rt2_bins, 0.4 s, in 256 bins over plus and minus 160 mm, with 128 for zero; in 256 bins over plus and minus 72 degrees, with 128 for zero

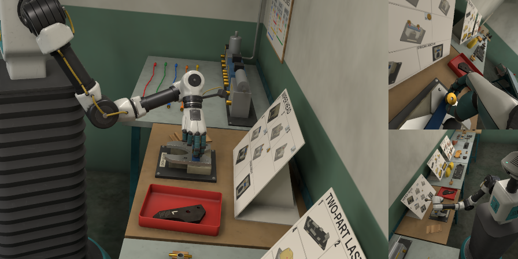R 436 -395 82, 0 0 -100, -30 -96 0, 22, tips 14 27 124, 25 64 126, 6 64 125, -10 43 56, -22 41 51. Base. Camera -197 -1526 764, 43 80 -42, 89 -44 9

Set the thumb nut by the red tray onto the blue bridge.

0 128 128 128 128 128 195 151 128 119 129 128 138 128 128 137 129 128 126 131 128 126 130 128 128 128
